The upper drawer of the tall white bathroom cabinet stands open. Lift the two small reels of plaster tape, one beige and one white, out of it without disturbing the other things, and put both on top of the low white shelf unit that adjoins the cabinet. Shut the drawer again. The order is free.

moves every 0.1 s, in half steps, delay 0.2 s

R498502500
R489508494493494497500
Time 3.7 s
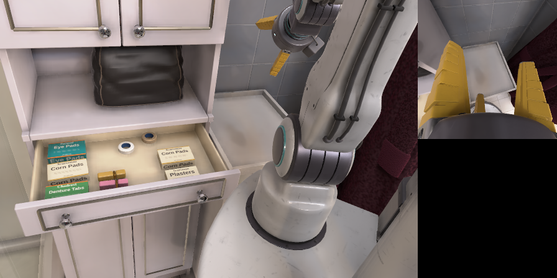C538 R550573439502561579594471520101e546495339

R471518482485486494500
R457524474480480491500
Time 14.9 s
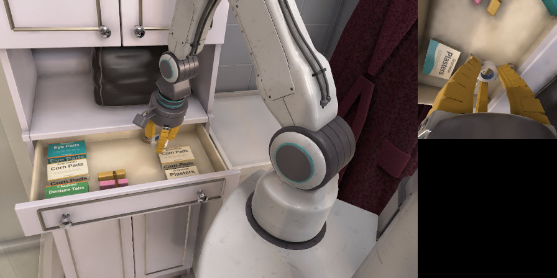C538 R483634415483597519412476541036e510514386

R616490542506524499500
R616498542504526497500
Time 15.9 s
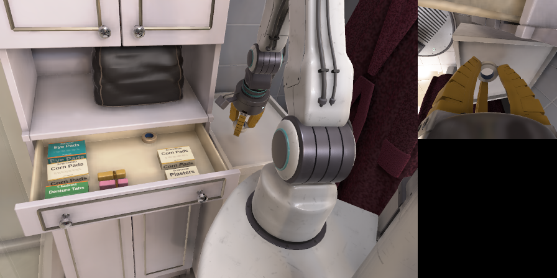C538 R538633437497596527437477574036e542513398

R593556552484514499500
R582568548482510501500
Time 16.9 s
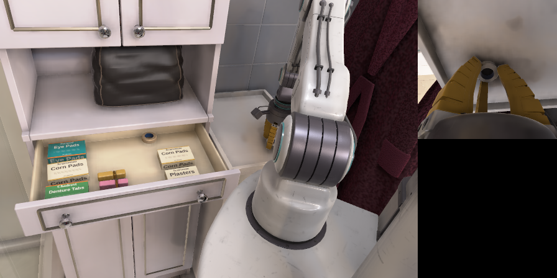C538 R568660455501600504449497586036e562542421

hold
hold
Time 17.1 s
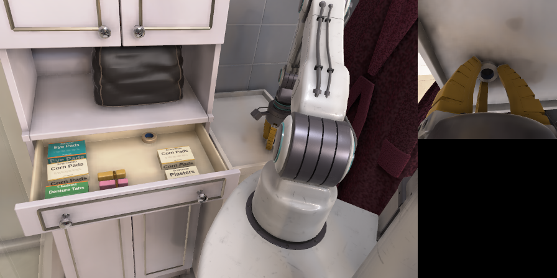C538 R568661455501600504449497586037e562542421

hold
hold
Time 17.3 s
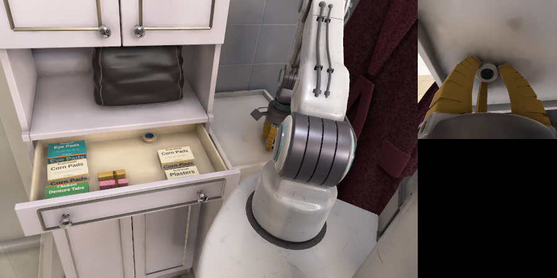C538 R568661455501600504449497586046e562542421

hold
hold
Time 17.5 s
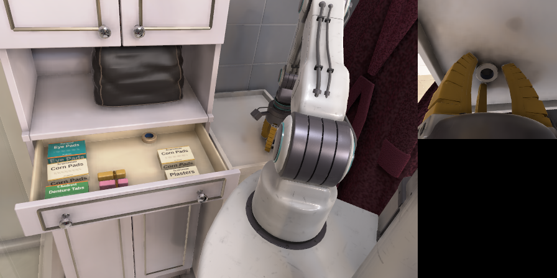C538 R568661455501600504449497586056e562542421

R500490498
R498476498
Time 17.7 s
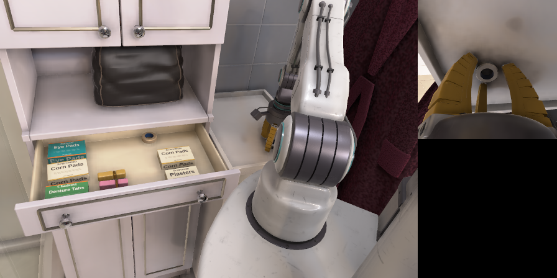C538 R568661455501600504449497586056e562542421

R498464500502500500500
R493458495504502499500
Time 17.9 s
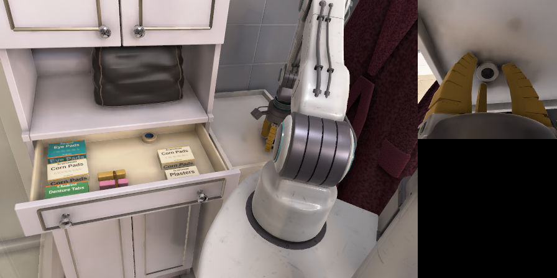C538 R568659455501600504449497586057e562541421

R481446483506502499500
R467434471508502499509
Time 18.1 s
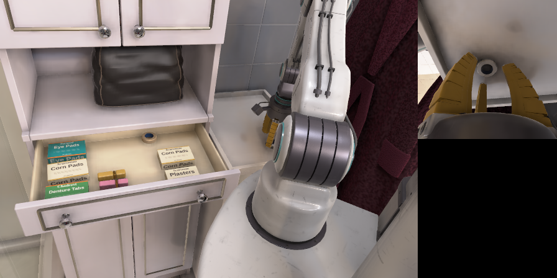C538 R568655455501600505449496586057e561538419

R451432457512504500500
R437440447514502500516
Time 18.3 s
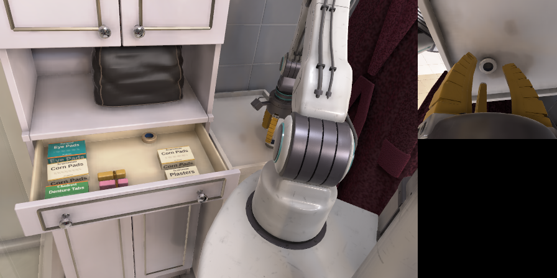C538 R565646452501600509450493586057e558529413

R426450441512500502500
R422458439511498502511
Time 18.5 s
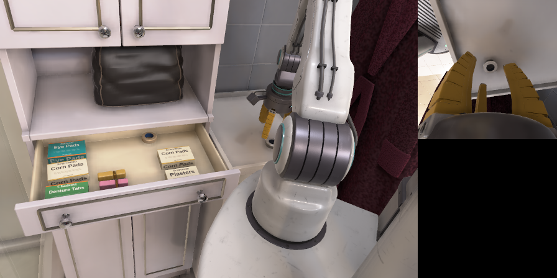C538 R560641448502599513451489587065e556524410

R416464440511494504500
R410470443509492505507
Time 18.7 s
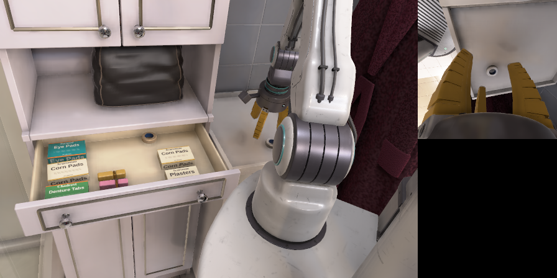C538 R550634439501598519451484585080e549514401

R404478446507490505500
R401484449507488507507
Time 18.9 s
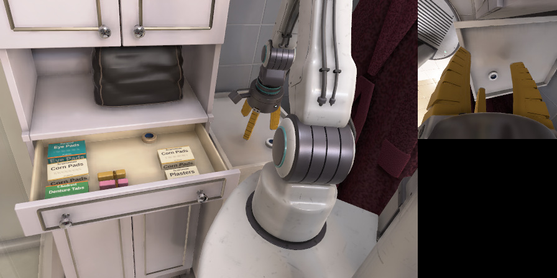C538 R541631433499597523448480583086e544510395

R395488454505486507500
R392492460503484508507
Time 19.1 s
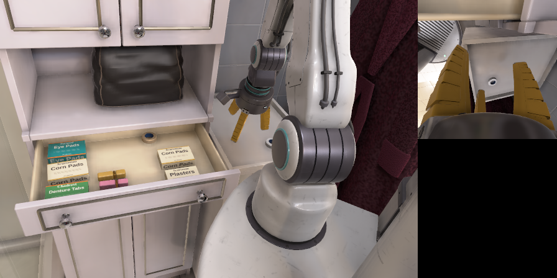C538 R534629429496597525446477581089e541509393

R387498465504482510500
R386504467506482511503
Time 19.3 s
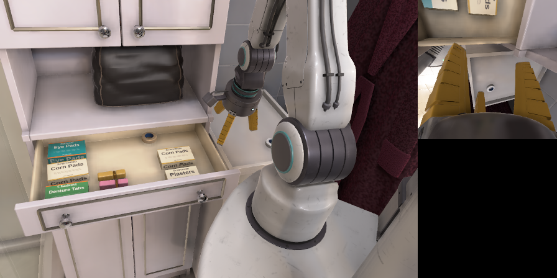C538 R524628424492596526443474578095e536507389

R384508468506484513500
R382510470506486515500
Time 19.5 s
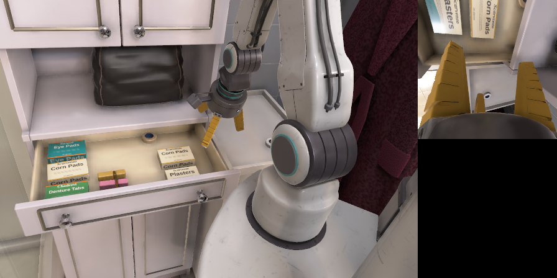C538 R513627421487595528438471573100e531506386

R382512472509488517500
R383516474509488521500
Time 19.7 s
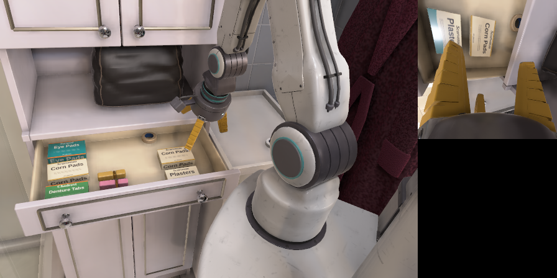C538 R502628418482594529436466569101e525507385

R385518476512492526500
R392520481515494532500
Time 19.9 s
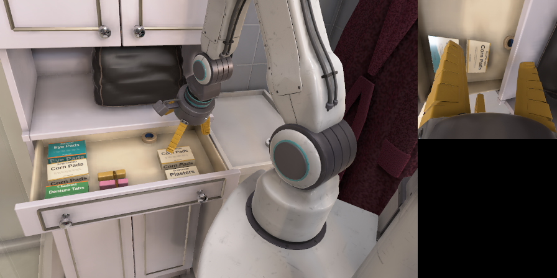C538 R487629415472591532436458564101e515510383

R404518485515496534500
R420518490514498534500
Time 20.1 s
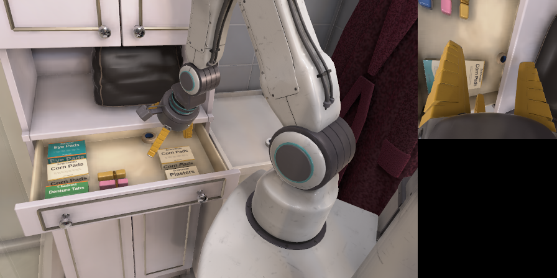C538 R479630414465587535438450561101e511512383

R433516498514500534500
R446516504515502534500
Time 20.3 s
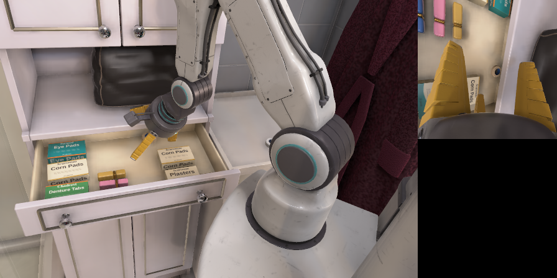C538 R470632413454580539444440558101e504516384

R459512509516504536500
R470510513518504536500
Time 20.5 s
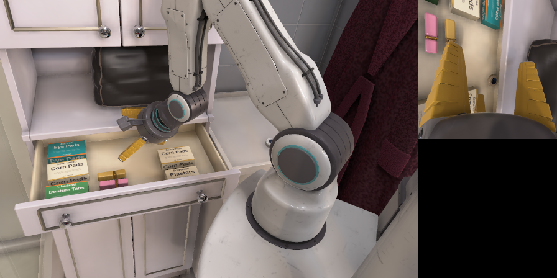C538 R463633413445572543452431554101e498522386

R479510520517504534500
R488508524517506530500
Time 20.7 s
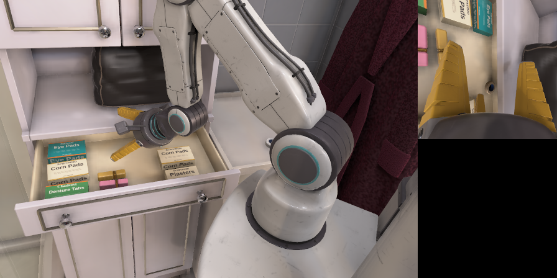C538 R459634414438562548463423551101e493529388

R495504517511504519500
hold
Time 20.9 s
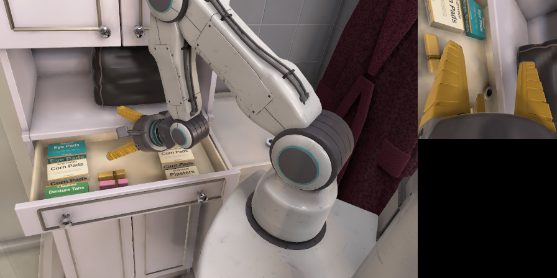C538 R457635417431549554475414545101e487541393

R500502502
hold
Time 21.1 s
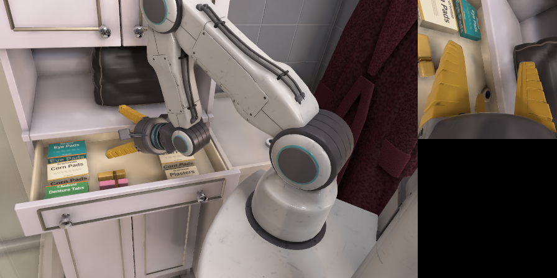C538 R457635418430546555478413544101e487543394

hold
hold
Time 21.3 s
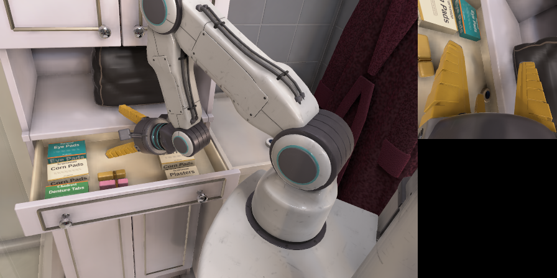C538 R457635418430545555478413544101e487544394

R504504524508506511500
R505506546515510520500
R504506554515510520500
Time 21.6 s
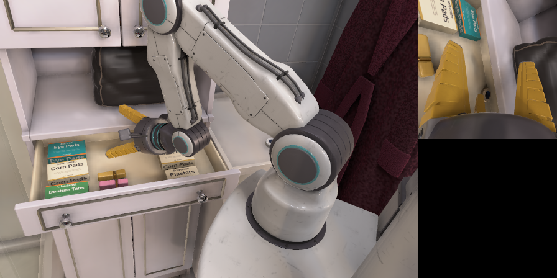C538 R457635418430545555478413544101e487544394

R504504548515510516500
R503506544512508512500
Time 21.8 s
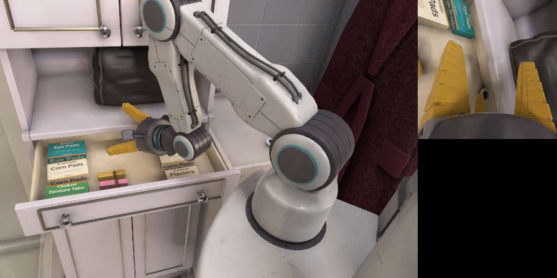C538 R458636422429537560486409540101e486550398

R500508536509506509500
R499514522505504505500
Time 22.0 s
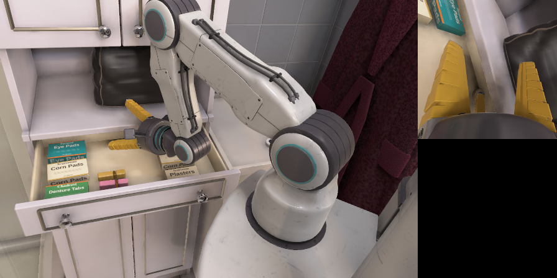C538 R458636428429530564493407535101e487554401

R501520508
R502518500
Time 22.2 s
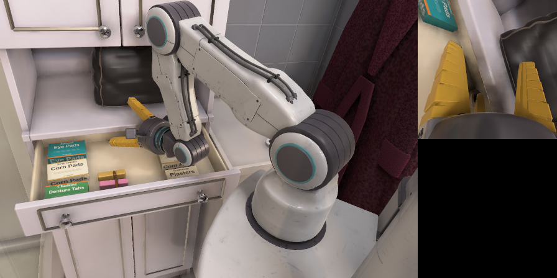C538 R457637432430524567497405532101e487559404

R501510494
R497508480495496497500
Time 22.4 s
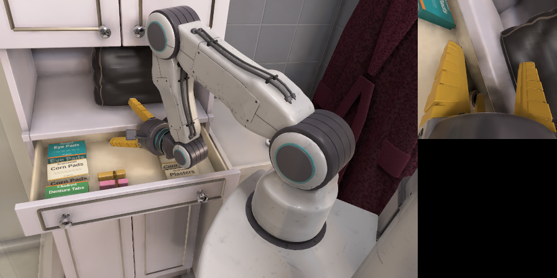C538 R458638433430524567498405531100e487561404

R494510464493494495500
R491510455491492491500
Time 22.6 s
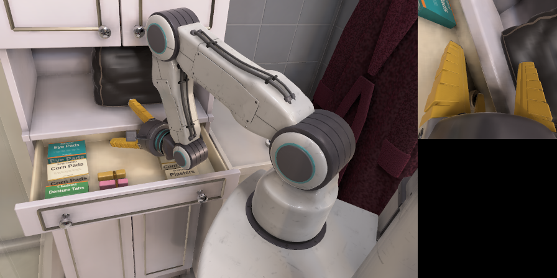C538 R458638432430523567498405531100e487561404

R490510449488490488500
R487510445486488488500
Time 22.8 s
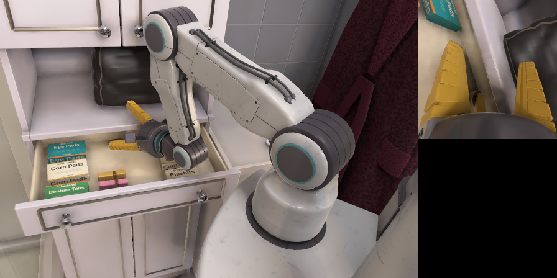C538 R457639429429526565495405532100e486560403

R487510443486488486500
R487512443485488484500
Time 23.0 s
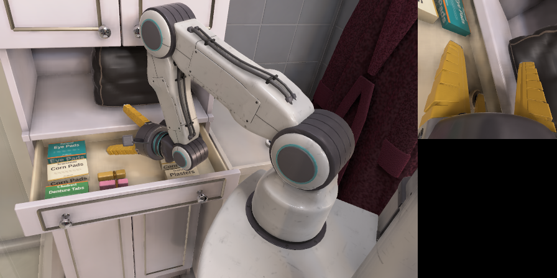C538 R455639423428533560487408536100e484555398

R485512444483488482500
R485512444483488480500
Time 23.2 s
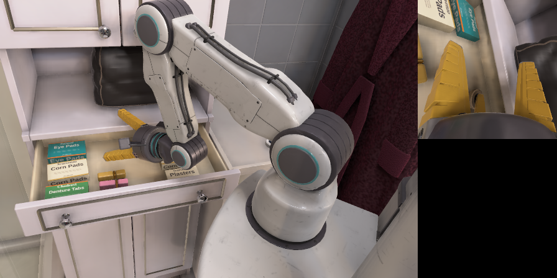C538 R454640417427540555481410539101e483552395

R485512444485488480500
R486510450487488484500
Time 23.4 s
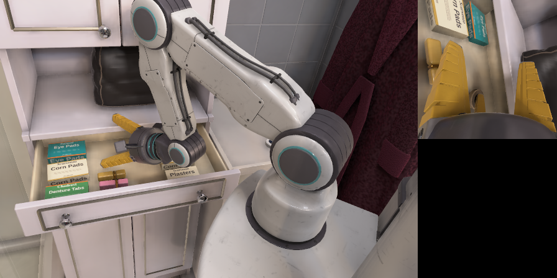C538 R453640412428548550473414543101e482546390

R487508457488490486500
R492494473492494489500
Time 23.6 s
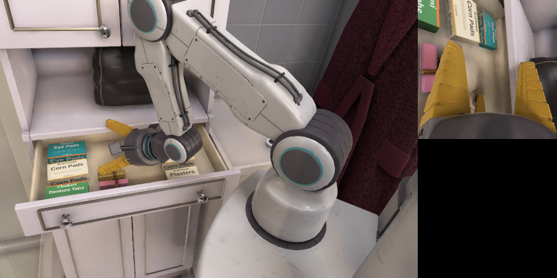C538 R452641407429554545466417545101e482544388

R496476488497496494500
R504462499498496488500
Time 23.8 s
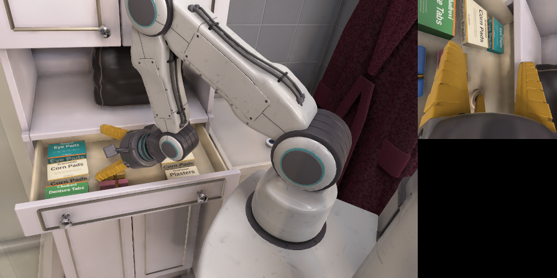C538 R451642403431560541460421547101e482541385

R509460505497494478486
R513472508496492472500
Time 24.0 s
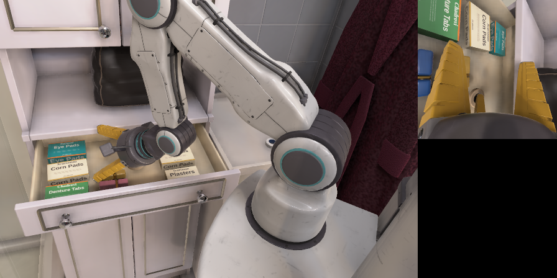C538 R450639402432562539457423547101e484536383

R518490511495492466476
R520504511494490464500
